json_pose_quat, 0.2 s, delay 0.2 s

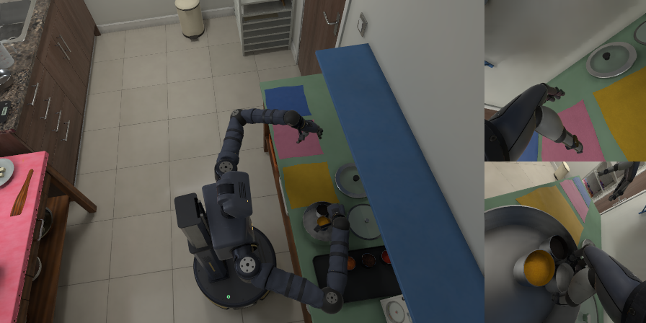R 537 -50 821, 26 -2 -97, 9 100 0, 42, tips 15 7 124, 15 83 125, 6 45 62, -10 43 56, -22 41 51. L 530 340 953, 0 0 -100, -100 0 0, 96, tips 15 12 123, 21 -106 124, 4 -106 125, -13 -107 122, -28 -104 102. Base. Camera 52 -527 2378, 7 50 -86, 97 -23 -6
{"right": {"position": [0.537, -0.050, 0.821], "rotation": [0.131, 0.043, 0.990, -0.006], "gripper": 0.042, "thumb": [0.015, 0.007, 0.124], "index": [0.015, 0.083, 0.125], "middle": [0.006, 0.045, 0.062], "ring": [-0.010, 0.043, 0.056], "little": [-0.022, 0.041, 0.051]}, "left": {"position": [0.530, 0.340, 0.953], "rotation": [0.000, 0.707, -0.707, 0.000], "gripper": 0.096, "thumb": [0.015, 0.012, 0.123], "index": [0.021, -0.106, 0.124], "middle": [0.004, -0.106, 0.125], "ring": [-0.013, -0.107, 0.122], "little": [-0.028, -0.104, 0.102]}, "base": [0.000, 0.000, 0.000]}

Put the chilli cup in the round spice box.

{"right": {"gripper": 0.047, "thumb": [0.015, 0.004, 0.124], "index": [0.015, 0.089, 0.125], "middle": [0.006, 0.044, 0.072], "ring": [-0.010, 0.041, 0.063], "little": [-0.021, 0.039, 0.058]}}
